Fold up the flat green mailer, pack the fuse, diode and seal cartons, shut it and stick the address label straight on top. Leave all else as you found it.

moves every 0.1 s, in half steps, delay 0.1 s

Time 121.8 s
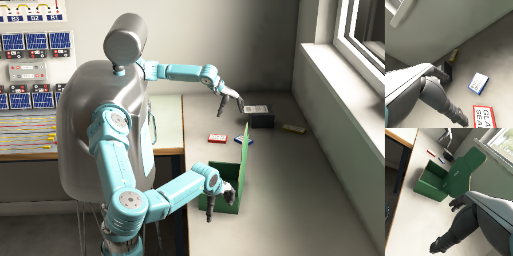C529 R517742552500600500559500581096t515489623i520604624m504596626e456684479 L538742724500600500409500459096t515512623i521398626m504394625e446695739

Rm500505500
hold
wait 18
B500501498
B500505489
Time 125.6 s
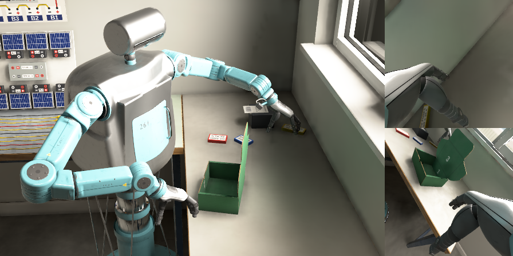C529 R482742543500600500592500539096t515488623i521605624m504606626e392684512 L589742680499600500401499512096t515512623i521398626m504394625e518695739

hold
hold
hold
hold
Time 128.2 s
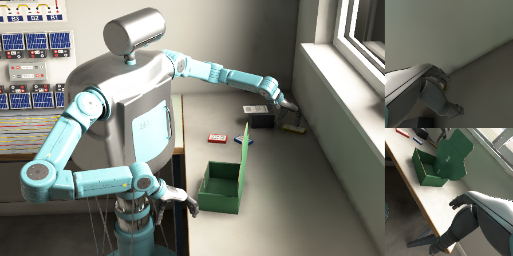C529 R482742543500600500592500539096t515488623i521605624m504606626e392684512 L601749706499600499409499459069t515495624i521411625m504410625e517700738

L546530606502438499500t500488500i500508500m500505500
L546530601502440499500t500508500i500495500m500499500
L540524584502450499500t500507500
L528518563502464499500m500499500
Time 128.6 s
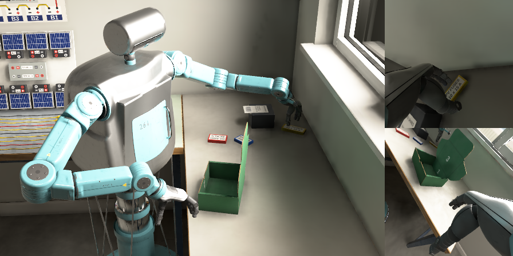C529 R482742543500600500592500539096t515488623i521605624m504606626e392684512 L611756729500600499436499423055t515485625i521417626m504413625e523704729

L514508534503480498500
hold
hold
L502500499
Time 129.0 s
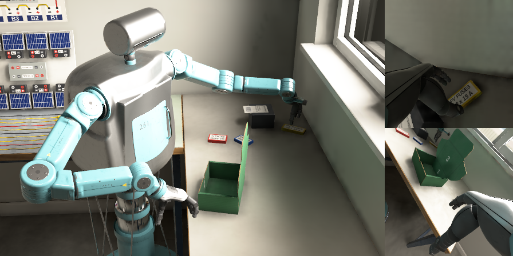C529 R482742543500600500592500539096t515488623i521605624m504606626e392684512 L614758738500600500450500413066t515494625i521413625m504412625e529704723

L502500499500500500500
hold
L500500500
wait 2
L502512496
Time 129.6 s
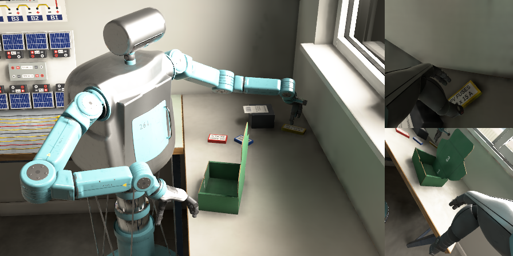C529 R482742543500600500592500539096t515488623i521605624m504606626e392684512 L615758738500600500450500413066t515494625i521413625m504412625e529704723

L503528493t500499500i500501500m500501500
L505538492500498500500
L504540495t500494500i500504500m500502500
L502536496t500497500m500503500
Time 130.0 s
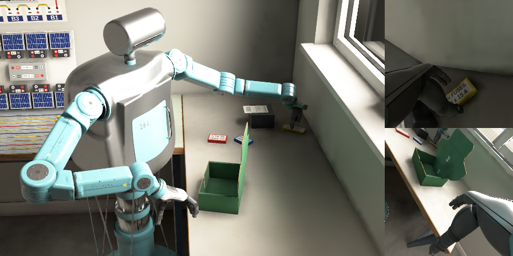C529 R482742543500600500592500539096t515488623i521605624m504606626e392684512 L615764737500600500451500413065t515493624i521413625m504413625e530705720

L500534500t500497500i500502500m500501500
L500524500t500501500
Lt500499500i500501500m500501500
L500502500t500495500i500504500m500502500
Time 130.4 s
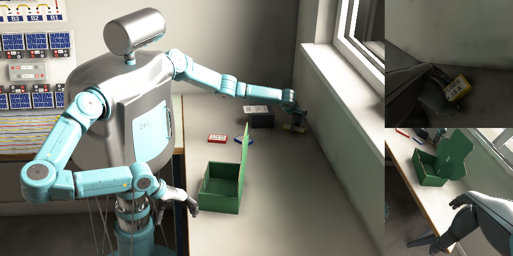C529 R482742543500600500592500539096t515488623i521605624m504606626e392684512 L615771736500600500451500413060t515490625i521416625m504414625e531707716

Lt500501500i500501500m500501500
Lt500496500i500505500m500505500
Lt500496500i500505500m500505500
Lt500496500m500505500
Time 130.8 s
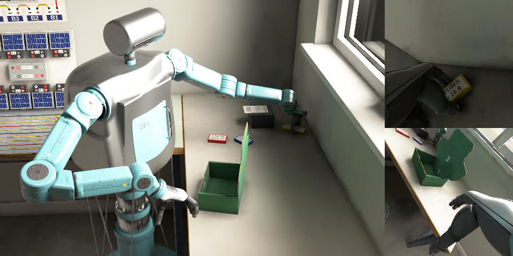C529 R482742543500600500592500539096t515488623i521605624m504606626e392684512 L615771736500600500451500413056t515489625i521418625m504416625e531707716

Lt500496500i500505500m500505500
Lt500496500i500505500m500505500
Li500505500m500505500
Lt500496500i500505500m500505500
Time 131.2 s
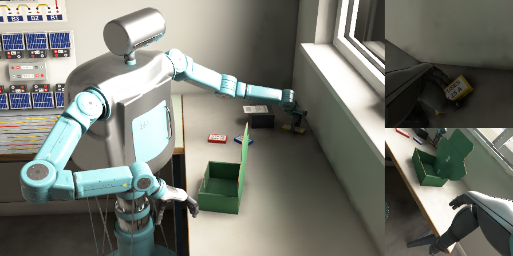C529 R482742543500600500592500539096t515488623i521605624m504606626e392684512 L615771736500600500451500413043t515483625i521425625m505424625e531707716

Lt500501500i500500499m500505500
Lt500499500i500501500m499500500
Lt500494499i500503499m500500499
Lt500489498i500506499m500501499
Lt500488498i500507499m500503499
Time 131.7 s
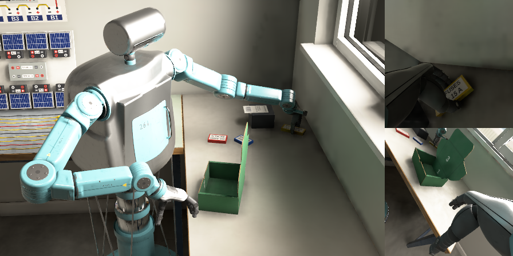C529 R482742543500600500592500539096t515488623i521605624m504606626e392684512 L615771736500600500451500413042t515484625i521427625m504426626e531707716

Li500507499
Li500508499m500504499
hold
hold
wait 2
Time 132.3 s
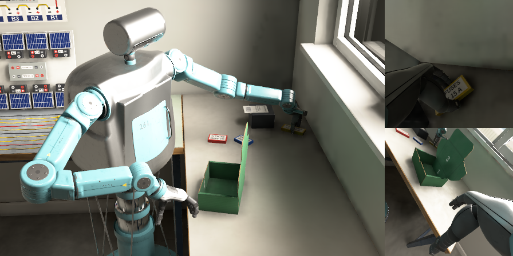C529 R482742543500600500592500539096t515488623i521605624m504606626e392684512 L615771736500600500451500413039t515481624i521428625m504426625e531707716

hold
L501498502
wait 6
Lt502490498
hold
L499484498
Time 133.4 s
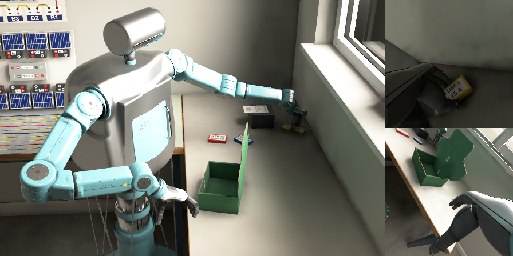C529 R482742543500600500592500539096t515488623i521605624m504606626e392684512 L615771737500600500451500413039t515481624i521428625m504426625e531707716

L499458498
L493438485500510500500e481486545
L481430460500528500500
L469438432500544500500
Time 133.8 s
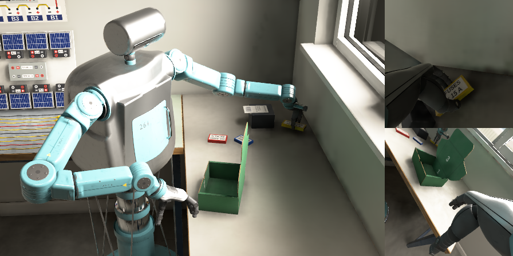C529 R482742543500600500592500539096t515488623i521605624m504606626e392684512 L615763735501600500449501414039t516482624i521428625m504427625e529705721

L461458413498554501500
L456474405499562503500
L454478401499564503500
L455478400498564501500
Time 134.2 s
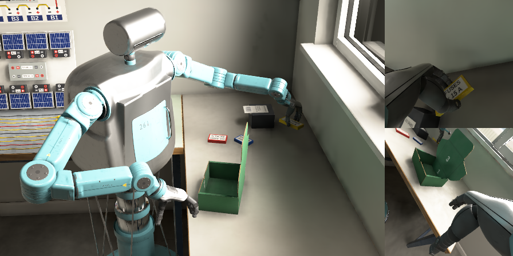C529 R482742543500600500592500539096t515488623i521605624m504606626e392684512 L607753719501600501421501439039t516482624i521428625m504427625e520702733

L456478402498564501500e485474529
L456478402498564501500e492472521
L456480402498564501500e499478513
L456478402498562501500e504480507
